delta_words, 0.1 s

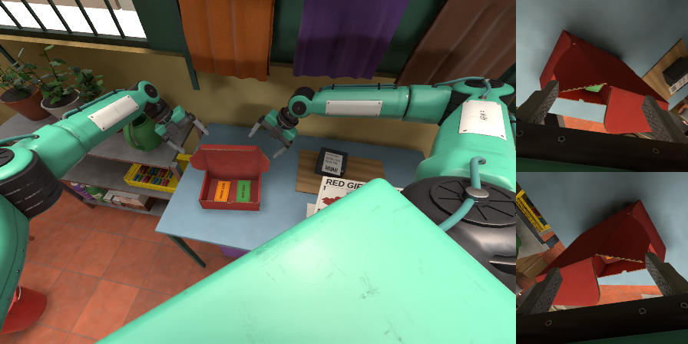R 23 543 514, -51 86 2, 76 46 -45, 106. L -235 541 528, 51 86 -3, 81 -47 36, 106. Base. Head -30 54. Camera 790, 0 81 58, 100 0 0

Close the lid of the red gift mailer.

R left 3 down 23 away 10 tipnear 1 tipright 6 close 3 L right 3 down 23 away 5 ccw 2 tipleft 6 close 3
